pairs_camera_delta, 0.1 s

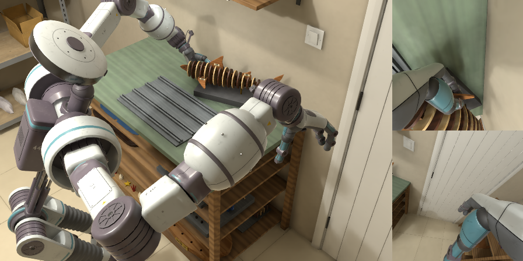R 288 52 1219, 3 76 65, 91 -28 29, 119, tips 21 -14 152, 30 130 154, 6 130 155. L 85 -312 2287, 87 37 -33, 11 -80 -60, 7, tips 22 -42 153, 30 -67 155, 5 -71 156. Base. Camera 1360, -3 -76 -65

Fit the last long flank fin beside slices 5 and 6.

R: position x=+0 y=+0 z=+0 | L: position x=+0 y=+0 z=+0 grip=+20 thumb thumb_x=+0 thumb_y=+9 thumb_z=+0 index index_x=+0 index_y=-15 index_z=+0 middle middle_x=+1 middle_y=-12 middle_z=-1 | base forward=+0 left=+0 turn_left=+0.0
